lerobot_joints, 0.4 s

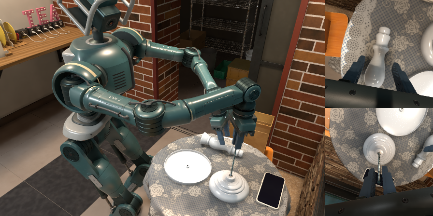R joints 90 22 -81 58 -95 98 -166, 596 -167 976, 0 -1 -100, -38 92 -1, 15. L joints 78 19 -94 81 -114 69 52, 557 40 830, 30 -8 -95, -25 -97 0, 58. Torso joints 365. Base. Camera 542 -892 1562, -23 81 -54, 96 27 -1
{"right_j1.pos": 90.3, "right_j2.pos": 21.6, "right_j3.pos": -81.0, "right_j4.pos": 58.2, "right_j5.pos": -94.8, "right_j6.pos": 98.4, "right_j7.pos": -166.1, "right_grip.pos": 13, "left_j1.pos": 78.5, "left_j2.pos": 19.2, "left_j3.pos": -94.0, "left_j4.pos": 81.3, "left_j5.pos": -114.4, "left_j6.pos": 68.9, "left_j7.pos": 52.4, "left_grip.pos": 53, "t1.pos": 364.8, "forward.pos": 0.0, "left.pos": 0.0, "turn_left.pos": 0.0}

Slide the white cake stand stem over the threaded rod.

{"right_j1.pos": 90.3, "right_j2.pos": 21.6, "right_j3.pos": -81.0, "right_j4.pos": 58.2, "right_j5.pos": -94.7, "right_j6.pos": 98.4, "right_j7.pos": -168.6, "right_grip.pos": 0, "left_j1.pos": 78.5, "left_j2.pos": 19.2, "left_j3.pos": -94.0, "left_j4.pos": 81.3, "left_j5.pos": -114.4, "left_j6.pos": 68.9, "left_j7.pos": 52.4, "left_grip.pos": 53, "t1.pos": 364.8, "forward.pos": -0.1, "left.pos": 0.0, "turn_left.pos": 0.0}
